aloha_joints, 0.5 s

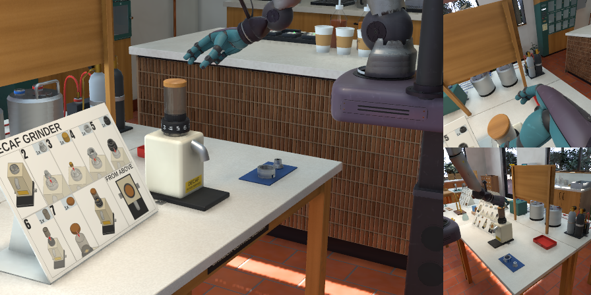R joints 15 19 13 135 -3 -33 60, 528 29 356, 53 55 -64, 72 -69 0, 84, tips 15 -3 124, 24 97 126, 6 96 125, -10 40 66, -21 39 59. Torso joints 846. Base. Camera -216 1616 675, 37 -88 -30, -92 -39 1
[0.267, 0.340, 0.229, 2.351, -0.056, -0.567, 1.044, 0.88, 0.015, -0.003, 0.124, 0.024, 0.097, 0.126, 0.006, 0.096, 0.125, -0.010, 0.040, 0.066, -0.021, 0.039, 0.059, 0.846, 0.000, 0.000, 0.000]

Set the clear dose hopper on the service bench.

[0.233, 0.422, 0.218, 2.338, -0.015, -0.637, 1.007, 0.87, 0.015, -0.003, 0.124, 0.024, 0.097, 0.126, 0.006, 0.096, 0.125, -0.010, 0.040, 0.065, -0.021, 0.039, 0.060, 0.846, 0.000, 0.000, 0.000]
